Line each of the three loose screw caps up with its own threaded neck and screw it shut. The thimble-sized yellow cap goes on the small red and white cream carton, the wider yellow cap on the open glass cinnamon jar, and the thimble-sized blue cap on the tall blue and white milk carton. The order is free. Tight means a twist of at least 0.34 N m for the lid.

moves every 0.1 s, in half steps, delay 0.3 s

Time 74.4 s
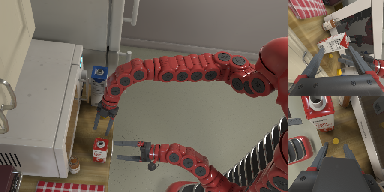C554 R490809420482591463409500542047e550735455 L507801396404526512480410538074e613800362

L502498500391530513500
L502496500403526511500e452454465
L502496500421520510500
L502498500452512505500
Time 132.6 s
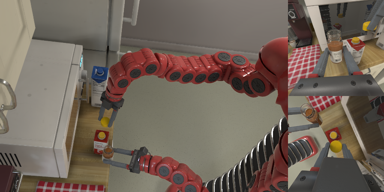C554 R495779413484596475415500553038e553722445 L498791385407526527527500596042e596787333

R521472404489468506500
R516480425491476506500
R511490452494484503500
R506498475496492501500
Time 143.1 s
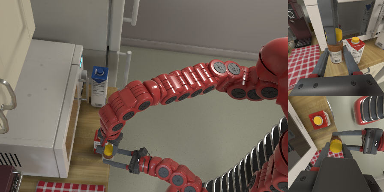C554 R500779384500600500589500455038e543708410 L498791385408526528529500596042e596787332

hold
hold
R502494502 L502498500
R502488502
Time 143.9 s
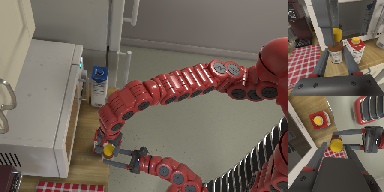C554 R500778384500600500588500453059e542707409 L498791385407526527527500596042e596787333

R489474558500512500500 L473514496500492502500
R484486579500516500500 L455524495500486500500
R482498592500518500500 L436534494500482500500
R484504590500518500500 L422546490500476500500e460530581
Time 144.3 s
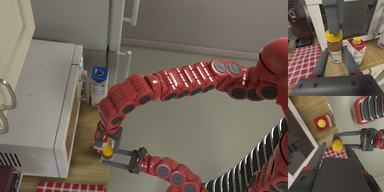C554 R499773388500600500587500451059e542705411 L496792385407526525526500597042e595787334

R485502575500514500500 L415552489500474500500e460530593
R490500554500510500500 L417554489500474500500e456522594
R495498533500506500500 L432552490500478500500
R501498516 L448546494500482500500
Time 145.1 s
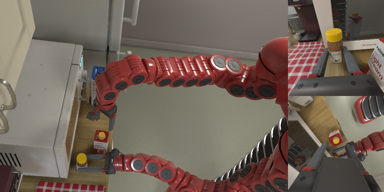C554 R494773410500600500579500439059e540706427 L471809382403525502502499600042e583795358

L502506500
hold
hold
hold
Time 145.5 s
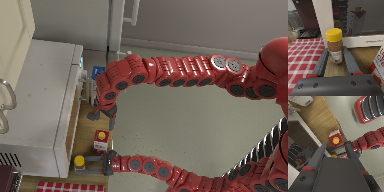C554 R494773409500600500579500439059e540706427 L470813381404526500500500600042e582796361

L502496500
hold
L502498500500500502519
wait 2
L502496500
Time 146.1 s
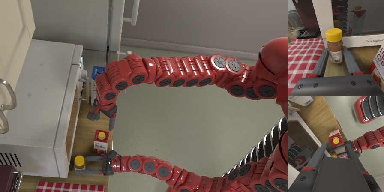C554 R494773409500600500579500439059e540706427 L470814382403526500500499600042e582796361

L504496499
L512494500
L526490500
L542486499
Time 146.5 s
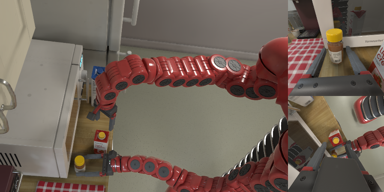C554 R494773409500600500579500439059e540706427 L470813382403526500500499600061e582796361

L558484497
L570480497
L577470500
L583466499
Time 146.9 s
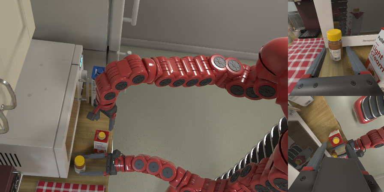C554 R494773410500600500579500439059e540706427 L475812382403526500500499600061e585797359

L579458500e552502484
L575460498e546500487
L559460499e535496490
L544472499e523496492
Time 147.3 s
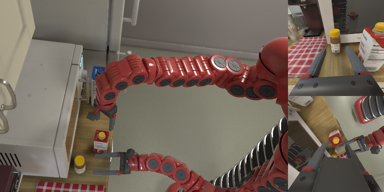C554 R494773409500600500579500439059e540706427 L489807382403526501500499600061e595798355

L526480498e512498496
Le504500501
hold
L502496500
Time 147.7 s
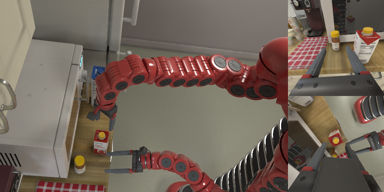C554 R494773409500600500579500439059e540706427 L499801382403526501500499600061e603798352

hold
hold
hold
hold
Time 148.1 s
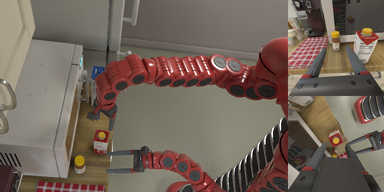C554 R494773409500600500579500439059e540706427 L500800382403526500500499600061e604798352

hold
hold
hold
hold
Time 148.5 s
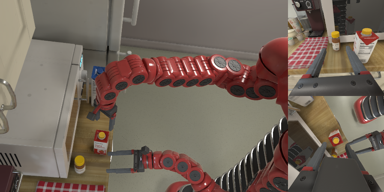C554 R494773409500600500579500439059e540706427 L500800382403526500500499600061e604798352

hold
hold
hold
hold
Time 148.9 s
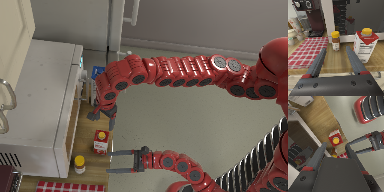C554 R494773409500600500579500439059e540706427 L500800382403526500500499600061e604798352

done
